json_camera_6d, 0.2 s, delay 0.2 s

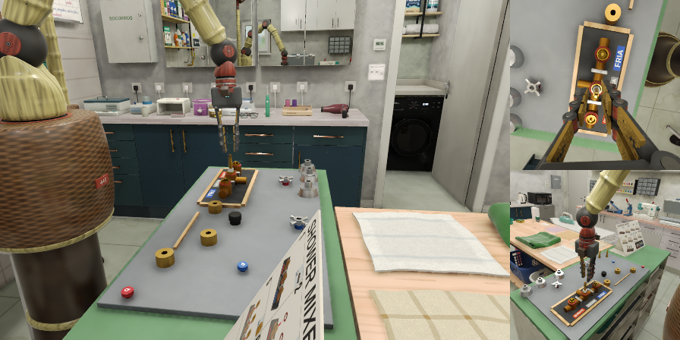R -79 -78 1044, 5 98 21, -100 6 -6, 23. Base. Camera 1307, -2 -94 -33
{"arm": {"position": [-0.079, -0.078, 1.044], "rotation": [0.067, 0.209, -0.976, -0.997, 0.060, -0.056], "gripper": 0.023}, "base": [0.000, 0.000, 0.000]}

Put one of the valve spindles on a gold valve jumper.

{"arm": {"position": [-0.053, -0.050, 0.951], "rotation": [0.161, 0.226, -0.961, -0.986, 0.077, -0.147], "gripper": 0.027}, "base": [0.000, 0.000, 0.000]}
